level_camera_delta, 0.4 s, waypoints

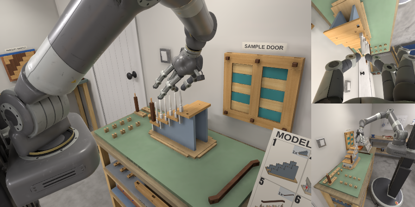R 70 303 829, -24 86 44, -93 -8 -36, 11, tips 0 -19 176, 30 97 175, 0 15 178, -30 97 175. Base. Camera 647, -4 41 91, 99 11 0

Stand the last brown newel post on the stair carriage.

R474468545497508500518t500491500i500525484m500510500r500525484 B500500500
